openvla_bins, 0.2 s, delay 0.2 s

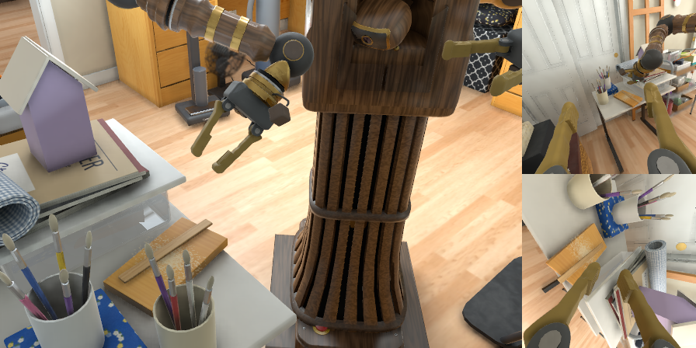R -82 -29 813, -63 78 -2, -72 -59 -38, 29. L 318 -161 754, -94 24 -23, -33 -61 72, 100. Camera 1348, 0 -81 -58

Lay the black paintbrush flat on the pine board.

123 134 97 102 155 134 73 128 128 128 128 128 128 255
